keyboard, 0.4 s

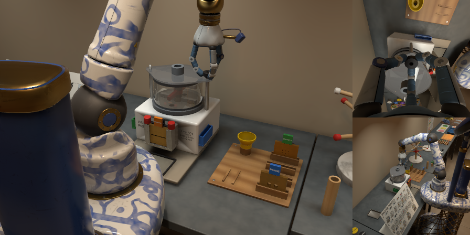R 91 392 991, 0 100 0, -75 0 -66, 23, tips 0 -19 146, 18 8 146, -17 10 146. Base. Camera 654, -1 48 88, 100 2 0

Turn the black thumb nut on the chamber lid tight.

> r1 e1 z2 thumb 0 -11 5 index 14 7 6 middle -15 7 7
